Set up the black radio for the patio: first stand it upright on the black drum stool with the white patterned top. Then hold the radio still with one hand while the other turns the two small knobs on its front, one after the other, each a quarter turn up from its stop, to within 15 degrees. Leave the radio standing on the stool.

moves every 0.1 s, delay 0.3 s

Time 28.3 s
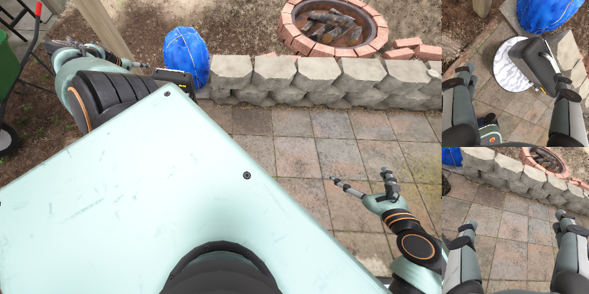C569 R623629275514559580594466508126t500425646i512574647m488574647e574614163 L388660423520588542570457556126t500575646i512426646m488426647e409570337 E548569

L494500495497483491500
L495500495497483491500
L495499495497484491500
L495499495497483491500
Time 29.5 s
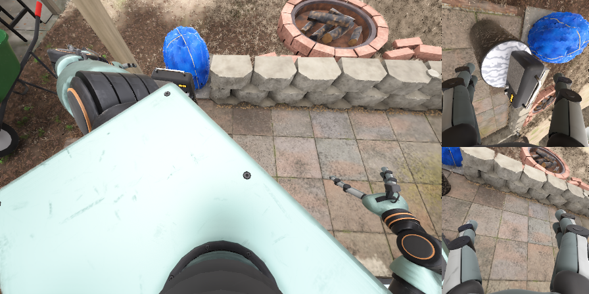C569 R623629275514559580594466508126t500425646i512574647m488574647e574614163 L381661418523586545495454589126t500575646i512426646m488426647e409574334 E548569

L496498496498486493500
L497498496498489494500
L498498497499493496500
L499498498
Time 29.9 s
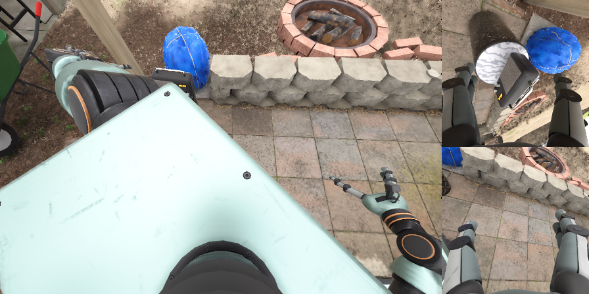C569 R623629275514559580594466508126t500425646i512574647m488574647e574614163 L379661417523586546472460587126t500575646i512426646m488426647e408573333 E548569

L500499498500499500500
hold
hold
L500498500500500500500
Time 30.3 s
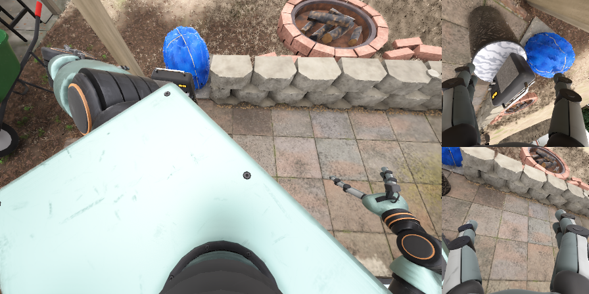C569 R623629275514559580594466508126t500425646i512574647m488574647e574614163 L378661416523585548460464584126t500575646i512426646m488426647e407572333 E548569

hold
R500500499 L500499499
R500503499 L500502498
R500506499e500507500 L500505499e500507500
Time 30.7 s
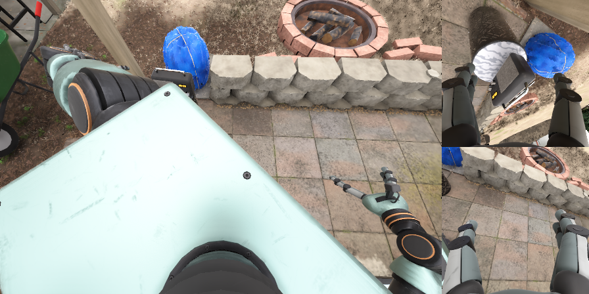C569 R623629275514559580594466508126t500425646i512574647m488574647e574614163 L378661416522585547460464584126t500575646i512426646m488426647e407572333 E548569

R500509499e501511499 L500509499e499509500
R500512499e502514499 L500512500e499513500
R501515499e501516500 L500514500e500516500
R501519499e500519500 L500518499e500519500
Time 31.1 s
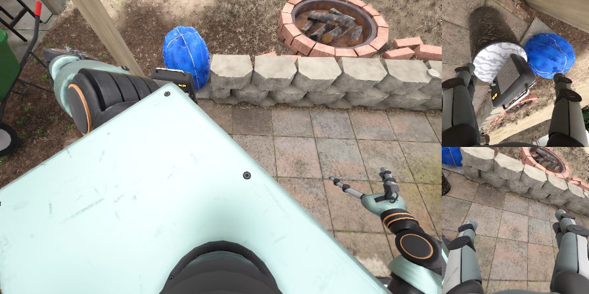C569 R623630275514559580594466508126t500425646i512574647m488574647e574614164 L378661416522585547460464584126t500575646i512426646m488426647e407572333 E548569

R500522499e499521500 L500521499e501524500
R500524499e498523501 L500524499e504529501
R500526499e497523501 L500525500e506531501
R500524499e498523501 L500523500e504528501
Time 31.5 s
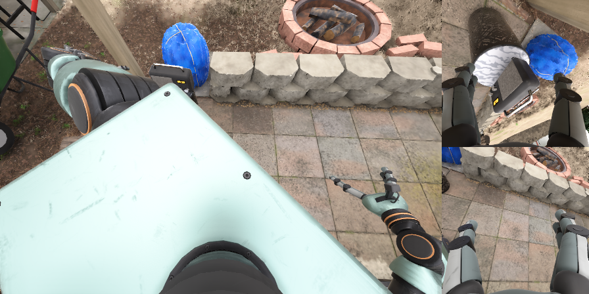C569 R623629275514559580594466508126t500425646i512574647m488574647e574613163 L378661416522585547460464584126t500575646i512426646m488426647e407571333 E548569

R500521499e500522500 L500520499e500522500
R500521499e500522500 L500520499e500522500
R500522499e500522500 L500521499e501523500
R500521499e500522500 L500520499e499521500
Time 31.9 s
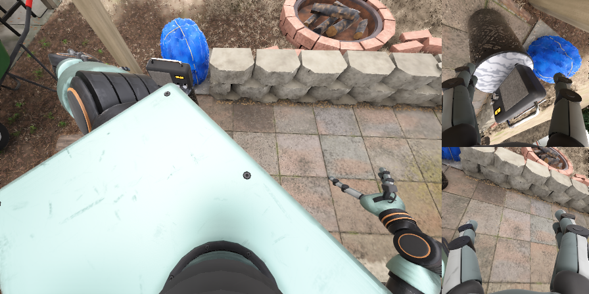C569 R623631275514559580594466508126t500425646i512574647m488574647e573614164 L378663416522585547460464584126t500575646i512426646m488426647e408574333 E548569

R500520499e501521500 L500519499e499520500
R500520499e500521500 L500519500e501522501
R500521499e500521500 L500520500e501522500
R500522499e500522500 L500521499e501523500
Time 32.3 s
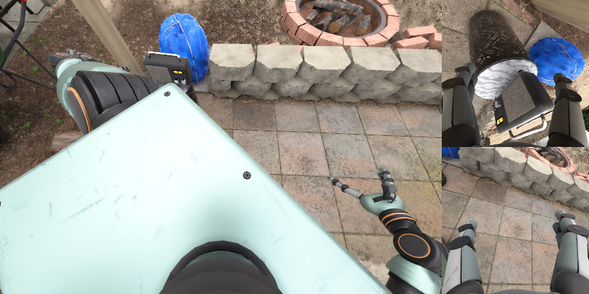C569 R623631275514559580594466508126t500425646i512574647m488574647e573614164 L378663416522585547460464584126t500575646i512426646m488426647e408574333 E548569

R500521499e500522500 L500520499e500522500
R500519499e501521500 L500519499e499520500
R500520499e501522500 L500519499e498519499
R500522499e500522500 L500521500e500522500
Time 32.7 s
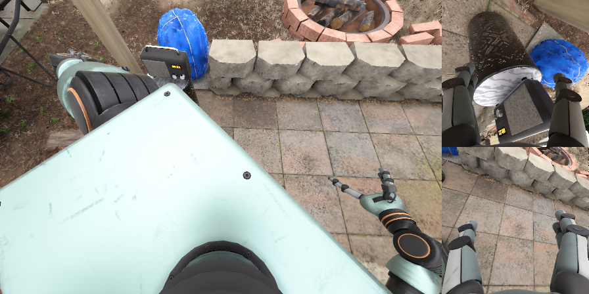C569 R623631275514559580594466508126t500425646i512574647m488574647e573614164 L378663416522585547460464584126t500575646i512426646m488426647e408574333 E548569

R500522499e500523501 L500521500e500523500
R500522500e500523501 L500522500e501524500
R501523500e500524501 L500523499e501525500
R501522499e500523500 L500521499e500523500
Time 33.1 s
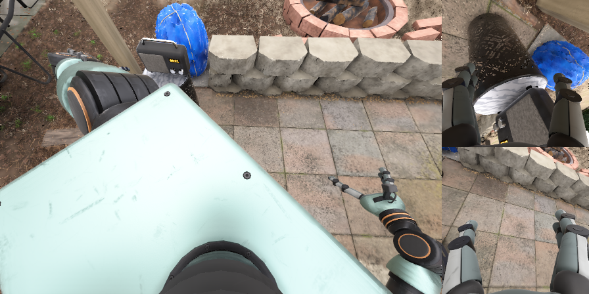C569 R623631275514559580594466508126t500425646i512574647m488574647e573614164 L378663416522585547460464584126t500575646i512426646m488426647e408574333 E548569

R500520499e501521499 L500519499e499520500
R500521499e500521500 L500520500e500522500
R500521499e500522500 L500520499e500521500
R500522499e499522500 L500521499e501522500
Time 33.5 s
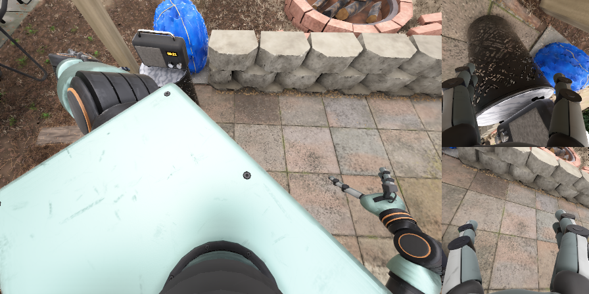C569 R623631275515559580594466508126t500425646i512574647m488574647e573614164 L378663416522585547460464584126t500575646i512426646m488426647e408574333 E548569

R500521499e500522500 L500520499e500521500
R500521499e500522500 L500520500e500522500
R500521500e500522500 L501520500e500522500
R500520499e500521500 L500519500e499520500
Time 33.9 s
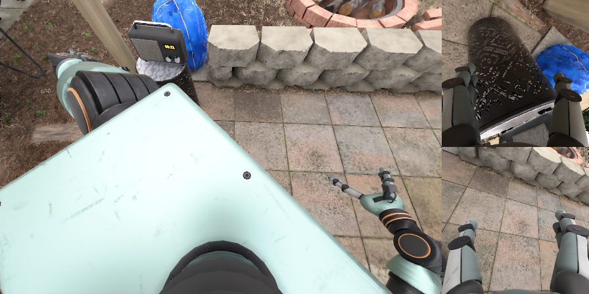C569 R623631275514559580594466508126t500425646i512574647m488574647e573614164 L378663416522585547460464584126t500575646i512426646m488426647e408574333 E548569

R500521499e500521500 L500520499e500522500
R500521499e500521500 L500520499e500522500
R500521500e500522500 L500520499e499521500
R500520500e501522500 L500519500e499520500
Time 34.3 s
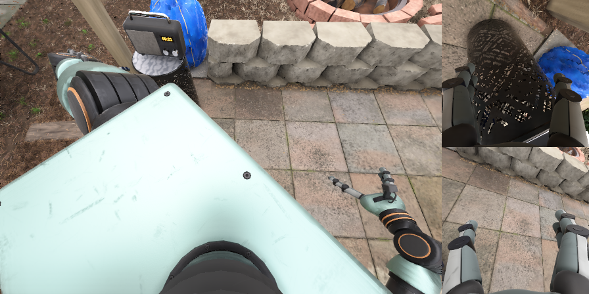C569 R623631275515559580594466508126t500425646i512574647m488574647e573614164 L378663416522585547460464584126t500575646i512426646m488426647e408574333 E548569

R500522499e500522500 L500521500e500523500
R500522499e500522500 L500521500e501523500
R500521499e500522500 L500521499e499521500
R500521500e500522500 L500520499e500521500
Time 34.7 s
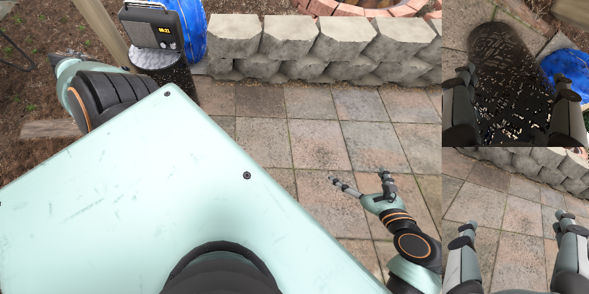C569 R623631275514559580594466508126t500425646i512574647m488574647e573614164 L378663416522585547460464584126t500575646i512426646m488426647e408574333 E548569

R501520500e500521500 L500519500e500520500
R501519499e501521500 L500518500e498518500
R500515499e504519498 L500514500e495511499
R500512499e503516499 L500511499e495508499
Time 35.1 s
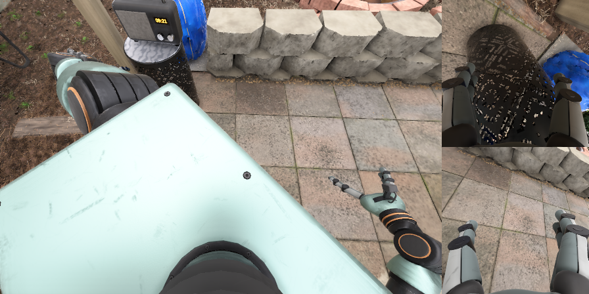C569 R623631275514559580594466508126t500425646i512574647m488574647e573614164 L378663416522585547460464584126t500575646i512426646m488426647e408574333 E548569

R500508500e502511500 L500507500e498507500
R500505500 L500504499
hold
hold
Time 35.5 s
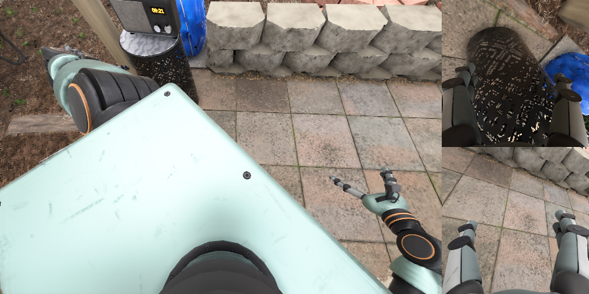C569 R623629275514559580594466508126t500425646i512574647m488574647e574614163 L378661416522585547460464584126t500575646i512426646m488426647e407572333 E548569

hold
hold
R500501499 L500500500
R500504499e501504499 L501503500e500504500
R500509499e501510499 L501509500e499508500
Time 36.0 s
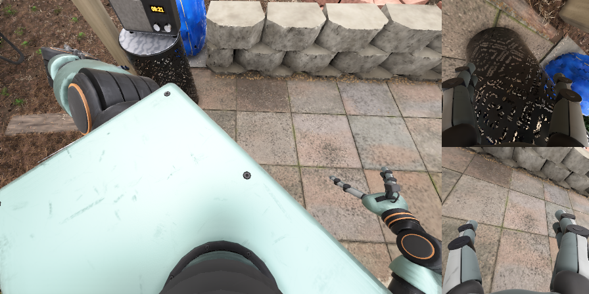C569 R623629275514559580594466508126t500425646i512574647m488574647e574615164 L378661416522585547460464584126t500575646i512426646m488426647e407572333 E548569

R500516499e501517500 L500514500e499515500
R500521500e500521500 L499520500e501522500
R500526500e498525501 L500525499e503530500
R501527500e496524501 L500527500e507535501
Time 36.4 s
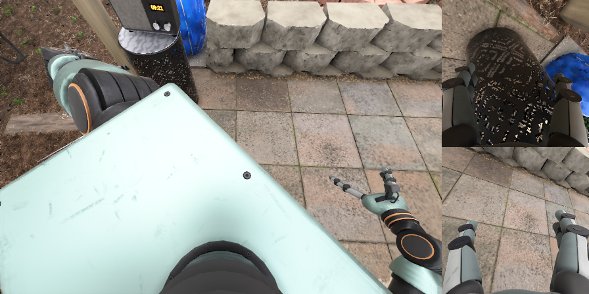C569 R623629275514559580594466508126t500425646i512574647m488574647e574614163 L378661416522585547460464584126t500575646i512426646m488426647e407572333 E548569

R500526499e497523501 L500525500e505531501
R500523499e499522500 L500522500e501524500
R500521499e500522500 L500520499e499521500
R500519500e501521500 L500519500e499519500
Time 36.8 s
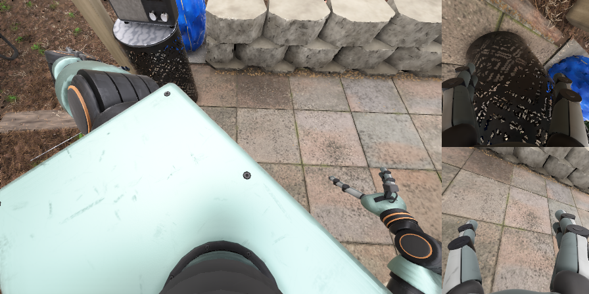C569 R623631275514559580594466508126t500425646i512574647m488574647e573615164 L378663416523585547460464584126t500575646i512426646m488426647e408575333 E548569

R500520500e501522500 L500519500e499520500
R500521500e501522500 L500520500e499521500
R500523499e500523500 L500522500e501524500
R500521500e500522500 L500521500e500522500
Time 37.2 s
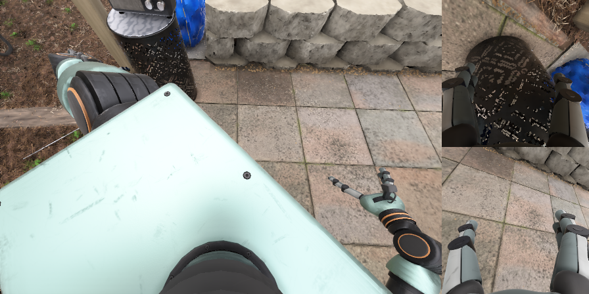C569 R623631275514559580594466508126t500425646i512574647m488574647e573615164 L378663416522585547460464584126t500575646i512426646m488426647e408575333 E548569

R500521500e500522500 L500521500e500522500
R500522500e500523500 L500521500e500523500
R500523499e500523500 L500521500e501524500
R500522499e500522500 L500520499e500522500
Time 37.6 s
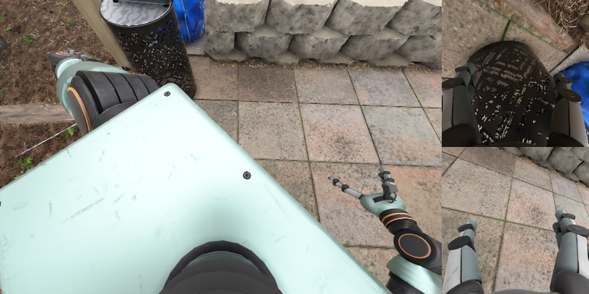C569 R623631275514559580594466508126t500425646i512574647m488574647e573615164 L378663416522585547460464584126t500575646i512426646m488426647e408575333 E548569

R500518500e502520500 L500517499e497516499
R500512500e504518499 L500512500e494508499
R500506500e504510499 L500505500e496503500
L500500500
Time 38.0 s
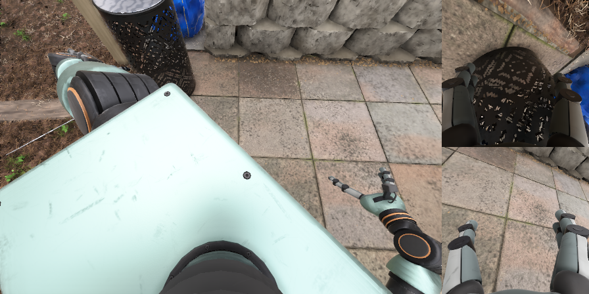C569 R623631275514559580594466508126t500425646i512574647m488574647e573615164 L378663416522585547460464584126t500575646i512426646m488426647e408575333 E548569

hold
hold
hold
hold
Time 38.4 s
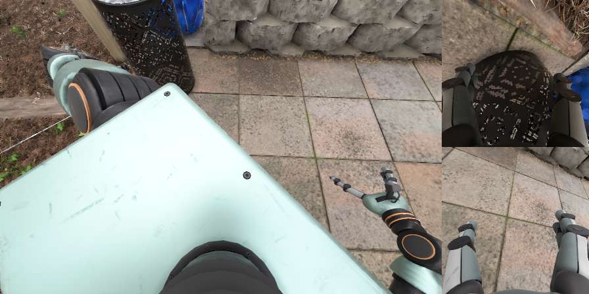C569 R623629275514559580594466508126t500425646i512574647m488574647e574614164 L378661416522585547460464584126t500575646i512426646m488426647e407572333 E548569

L501499500
L503499502
L505499503501500499500
L505499503
L505499502
L505499503
